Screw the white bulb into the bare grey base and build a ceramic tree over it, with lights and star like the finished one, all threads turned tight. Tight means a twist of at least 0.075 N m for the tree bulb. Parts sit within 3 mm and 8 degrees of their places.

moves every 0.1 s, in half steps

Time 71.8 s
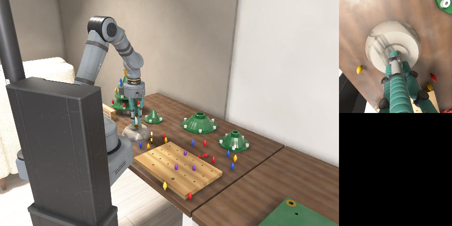C524 R455648546500600501554499584020e433534508

R500500500500608500500
R500500500500608500500
R500500500500608500500
R500500500502608501500
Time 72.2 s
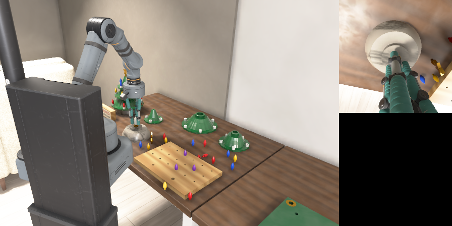C524 R455648546500600501598499518020e432535508

R500500500502606501500
R500500500500606500500
R500500500500608500500
R500500500502608501500
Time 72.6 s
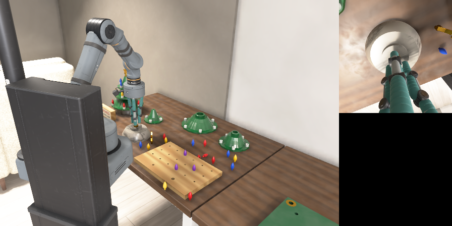C524 R455648546500600500586500450020e432536507

R500500500502608501500
R500500500500608500500
R500500500500606500500e494510495
R500500500502606501500
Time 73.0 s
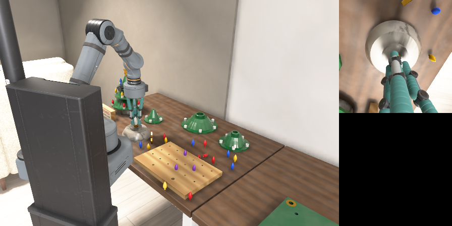C524 R455648546500600500512500401020e431537507

R500500500503608499500
R500500500500608500500
R500500500500606500500
R500500500501606498500
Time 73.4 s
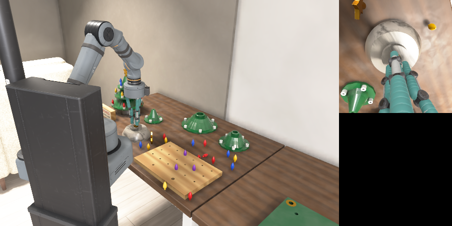C524 R455648546500600501436501423020e430538506

R500500500500608500500
R500500500500608500500
R500500500500608500500
R500500500500606500500
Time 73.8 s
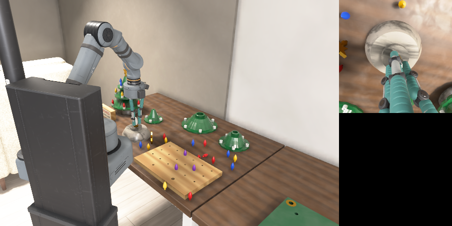C524 R455648546500600501400500494020e430538506

R500500500500600500500
R500500500500562500500e498508499
R500500500500522500500
hold
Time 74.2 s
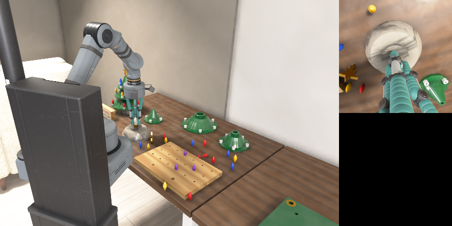C524 R455648546500600501409500541020e429539505

hold
R500500500500504500510
R500500500500500500509
R500500500500460500500
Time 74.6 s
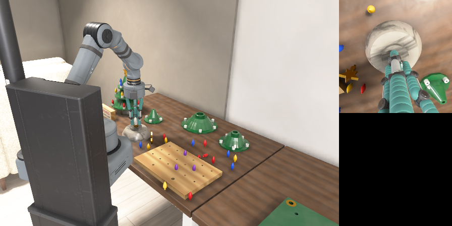C524 R455648546500600501409500542027e429539505

R500500500500416500500
R500500500498396499500
R500500500498392499500
R500500500500392500500
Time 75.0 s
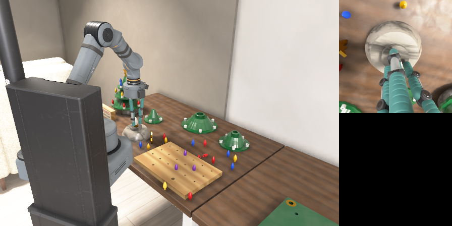C524 R455648546500600500404501472029e430538506

R500500500500392500500e500500500
R500500500500394500500
R500500500500394500500
R500500500500392500500
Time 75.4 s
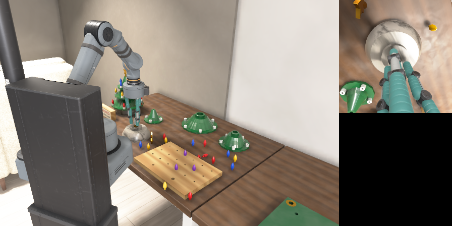C524 R455648546501600501455501411029e430538506

R502500501500392500500
R500500500500394500500
R500500500500394500500
R500500500499392502500e504502502
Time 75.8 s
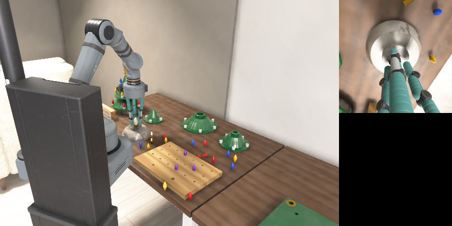C524 R455648546501600501534501406029e431536507

R500500500499392502500
R498500499500394500500
R500500500501394498500
R502500501498392499500
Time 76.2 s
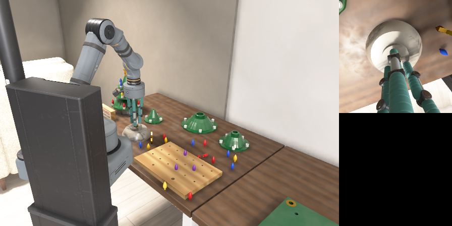C524 R455648546500600502592500460029e431536507

R500500500498394499500
R500500500500394500500
R500500500500394500500
R500500500500392500500
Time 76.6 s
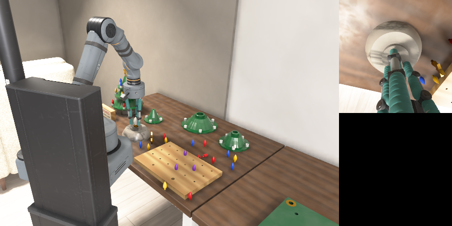C524 R455648546500600501592499539029e432535508

R500500500500392500500
R500500500498394499500e501500503
R500500500498400499483
R500500500500434500500
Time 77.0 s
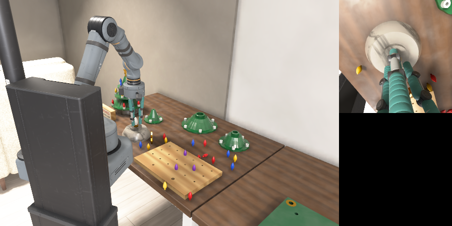C524 R455648546500600501536499593029e433534508

R500502500500480500500
R500502500500538500500
R500500500500584500500
R500500500500604500500
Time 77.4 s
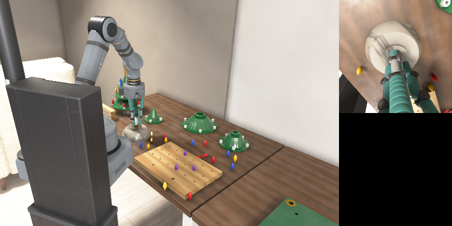C524 R455648546500600501555499584021e433534508

R500500500500606500500
R500500500502606501500
R500500500502608501500
R500500500500608500500
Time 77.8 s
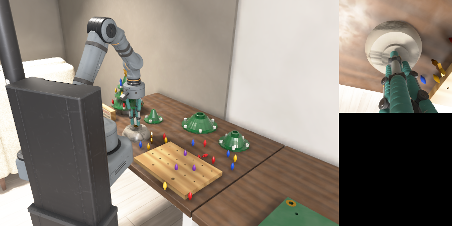C524 R455649546500600501598500518020e432535508

R500500500500608500500e493510497
R500500500502606501500
R500500500502606501500
R500500500500608500500
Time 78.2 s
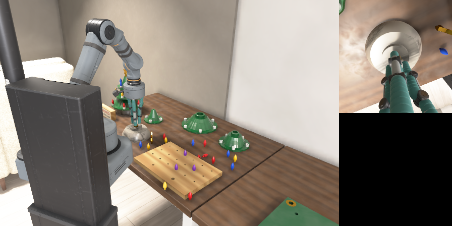C524 R455649546500600501581500441020e432536507

R500500500500608500500
R500500500502608501500
R500500500502608501500
R500500500500606500500
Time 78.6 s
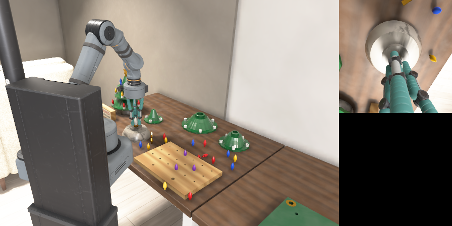C524 R455649546500600501511501401020e431537507

R500500500500606500500
R500500500500608500500
R500500500500608500500e495508496
R500500500500606500500
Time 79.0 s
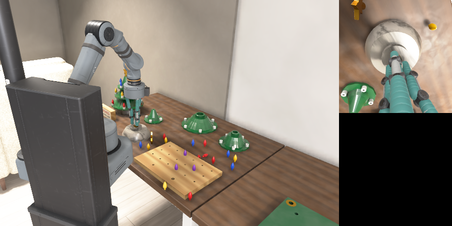C524 R455649546500600501435500424020e431538507

R500500500501606498500
R500500500500608500500
R500500500500608500500
R500500500500608500500
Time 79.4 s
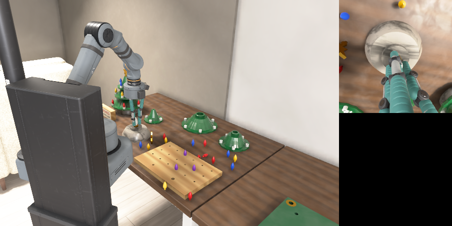C524 R455649546500600501400500495020e430539506

R500500500500600500500
R500500500500562500500
hold
hold
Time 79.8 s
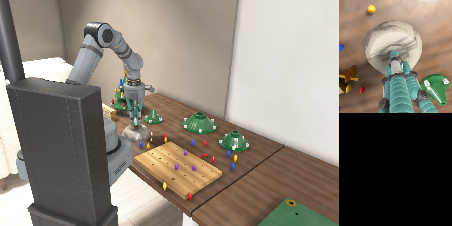C524 R455649546500600501409500541020e430539506

hold
R500500500500504500510
R500500500500500500509
R500500500500460500500
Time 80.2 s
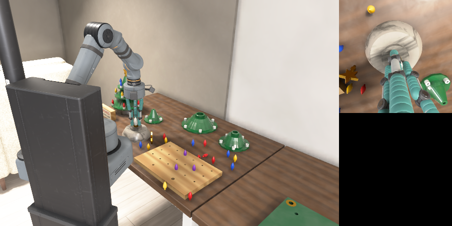C524 R455649546500600501409500542029e430539506

R500500500500416500500e497502497
R500500500500396500500
R498500499500392500500
R502500501500392500500
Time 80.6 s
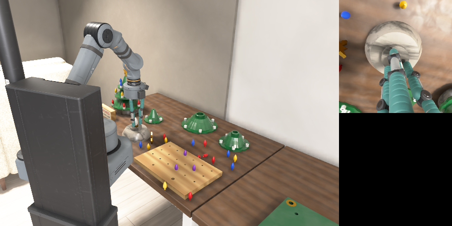C524 R455649546500600501404500472029e430539506

R502500501500392500500
R500500500500394500500
R498500499500394500500
R500500500500392500500
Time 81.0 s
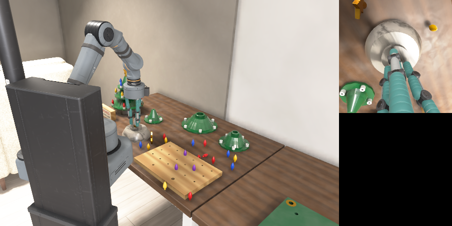C524 R455649546500600501455501411029e431538507

R500500500500392500500
R500500500500392500500
R500500500500392500500e500504500
R500500500500394500500
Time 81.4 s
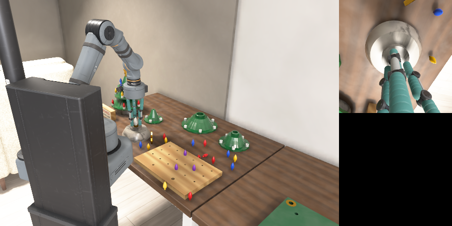C524 R455649546500600501534501406029e431537507

R498500499500394500500
R500500500500392500500
R502500501498392499500
R500500500498392499500
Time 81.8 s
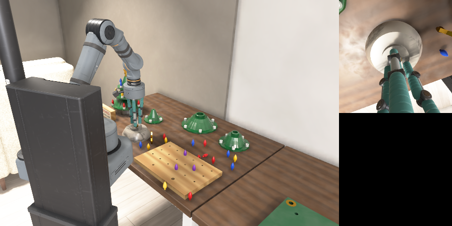C524 R455649546500600501592500461029e431536507

R500500500500394500500
R500500500500394500500
R500500500500392500500
R500500500498392499500
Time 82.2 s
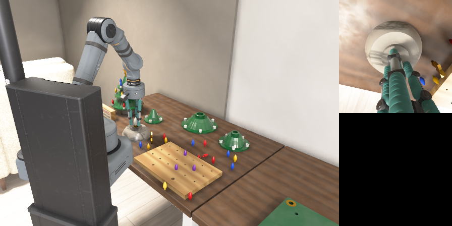C524 R455649546500600501592499540029e432535508

R500500500498392499500
R500500500499394502500e504500502
R500500500499400502483
R500500500500434500500
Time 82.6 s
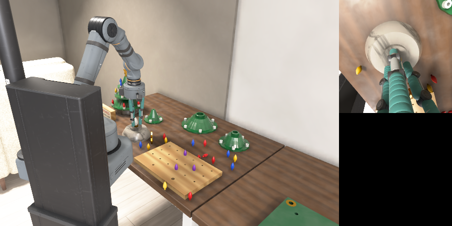C524 R455649546500600501536499593029e433534509

R502500501501478498500
R500500500500536500500
R500500500500582500500
R500500500500602500500
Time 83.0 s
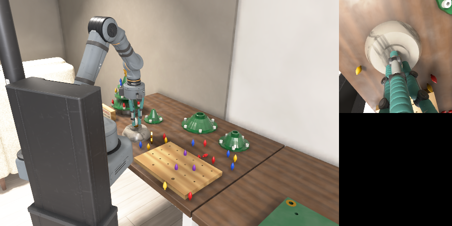C524 R455649546500600501544499590020e433534509

R500500500500606500500
R500500500500606500500
R500500500502604501500
R500500500502604501500
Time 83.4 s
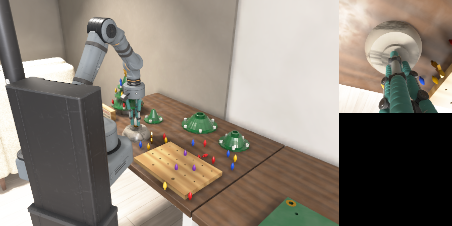C524 R455649546500600501598499521020e432535508

R500500500500604500500
R500500500502604501500
R500500500502604501500e494510493
R500500500500604500500
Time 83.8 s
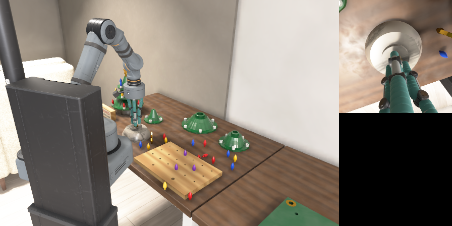C524 R455649546500600501584500446020e432537508

R500500500500606500500
R500500500502606501500
R500500500502604501500
R500500500500604500500
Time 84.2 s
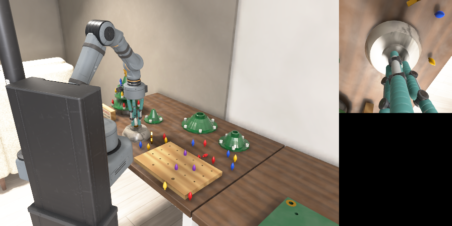C524 R455649546500600501520501402020e431537507

R500502500500604500500
R500502500500604500500
R500502500500604500500
R500502500500604500500
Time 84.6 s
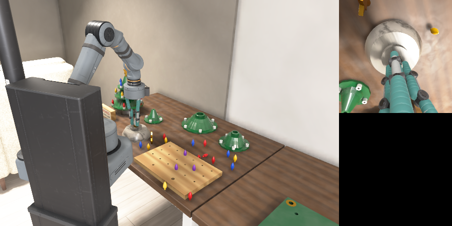C524 R455649546500600501444500417020e431538507

R500502500501600498500
R500502500501584498500
R500500500500562500500
R500500500500534500500
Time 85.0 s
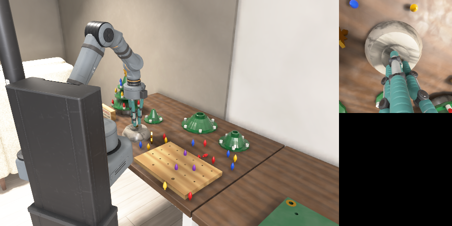C524 R455649546500600501406500466020e430539507

hold
hold
R500500500500500500514
hold
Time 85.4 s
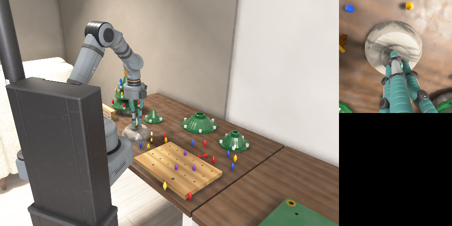C524 R455649546500600501404500471021e430539507

hold
hold
hold
hold
R500500500500500500478
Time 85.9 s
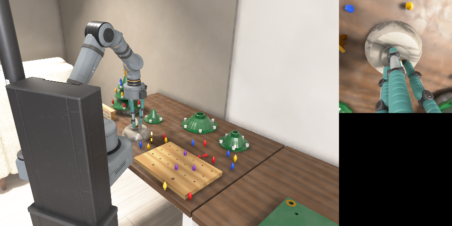C524 R455649546500600501404500471034e430539507

hold
hold
hold
hold
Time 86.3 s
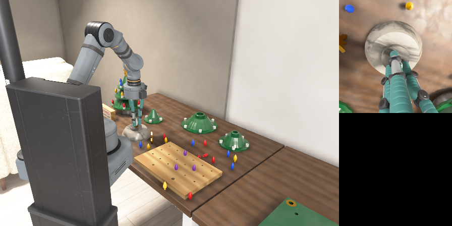C524 R455649546500600501404500471021e430539507

hold
R500500500500512500500e495508496
R500500500500534500500
R500500500501538498500
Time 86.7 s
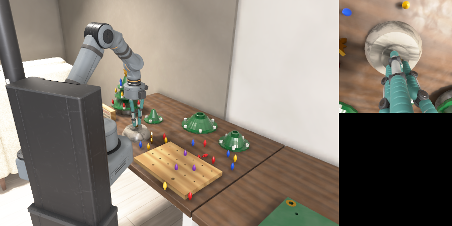C524 R455649546500600501402500482020e430540506

R500500500500522500500
hold
hold
R500500500500500500514
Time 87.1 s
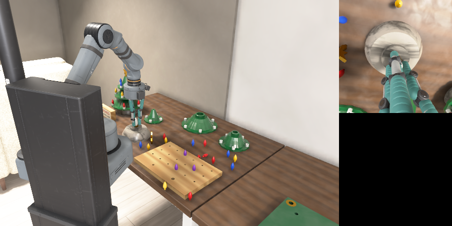C524 R455649546500600501400500491020e430540506

hold
hold
hold
hold
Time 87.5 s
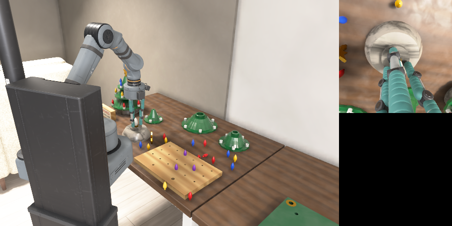C524 R455649546500600501400500491034e430540506

hold
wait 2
R500488500
R500474500
R501458498500496500500
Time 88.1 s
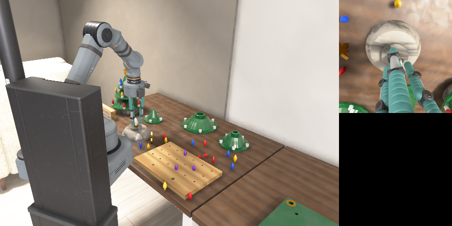C524 R455645546500600501400500491034e429538505

R504450495500488500500
R511454490500470500500
R516466483500452500500
R518480480500444500500
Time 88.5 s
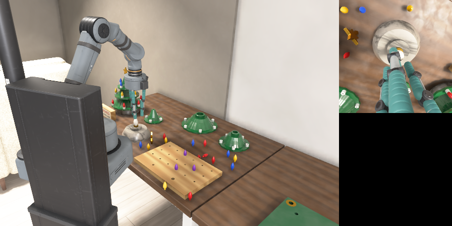C524 R458636543500600502407501464034e428534500

R521490479498442499500
R521496479498442499500
R520500480500440500500
R521502479500440500500
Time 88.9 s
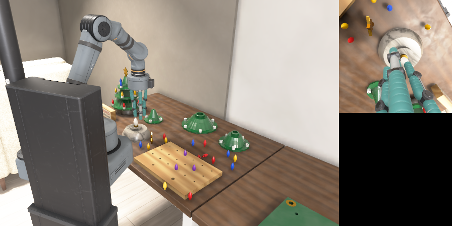C524 R462636539500600502432501427034e430532498

R521504479498442499500
R521506479498442499500
R521508479500440500500
R521510479499440502500
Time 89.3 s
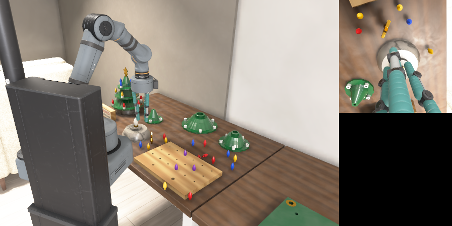C524 R467637534500600502470502405034e432531497

R521512479500442500500
R518514480498442499500
R520514480498440499500
R520516480500440500500e514508498
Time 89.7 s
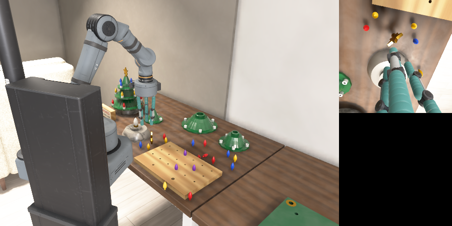C524 R470640530500600501509501400034e436531497

R520518480500442500500
R518518480500446500500
R516520483500452500500
R512518488500468500500
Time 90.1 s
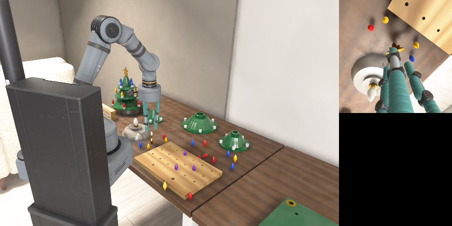C524 R475645526500600501551501414034e439533496

R507514494498482499500
hold
R500502500
hold
hold
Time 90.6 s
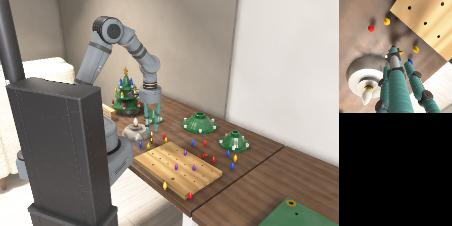C524 R475646525500600500555500417034e441533497

R500514500500502500500
R500528500502504501500
R500536500502504501500
R500538500
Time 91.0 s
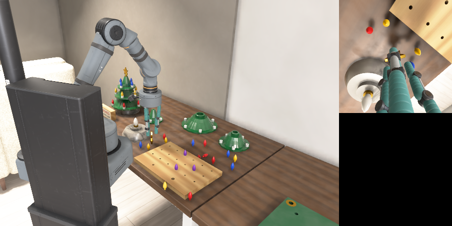C524 R475650525500600501554501416034e443535499

R500532500
R500522500
R500512500
hold
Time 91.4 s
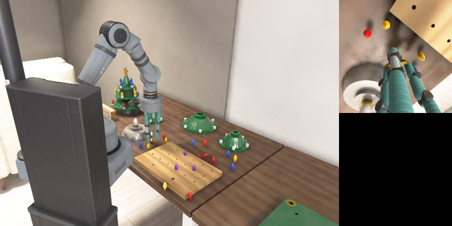C524 R476656525500600501553501415034e445538500

hold
R500500500500500500476
hold
hold
